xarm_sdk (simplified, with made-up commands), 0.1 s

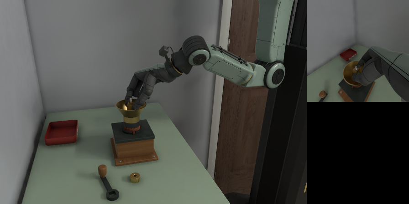R 547 -10 173, 56 19 -81, 32 -95 0, 9, tips 19 36 148, 21 76 150, 8 53 87, -13 48 77. Camera 704 761 504, -26 -89 -38, -96 28 0
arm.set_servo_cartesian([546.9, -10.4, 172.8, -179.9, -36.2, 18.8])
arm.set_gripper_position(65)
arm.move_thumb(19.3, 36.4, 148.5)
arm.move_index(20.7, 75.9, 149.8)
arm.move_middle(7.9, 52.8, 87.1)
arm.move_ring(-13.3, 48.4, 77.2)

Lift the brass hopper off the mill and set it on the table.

arm.set_servo_cartesian([547.0, -10.4, 174.7, -179.9, -36.2, 18.8])
arm.set_gripper_position(0)
arm.move_thumb(20.2, 47.7, 145.7)
arm.move_index(22.7, 65.9, 146.8)
arm.move_middle(7.9, 52.8, 83.1)
arm.move_ring(-13.3, 48.4, 73.2)
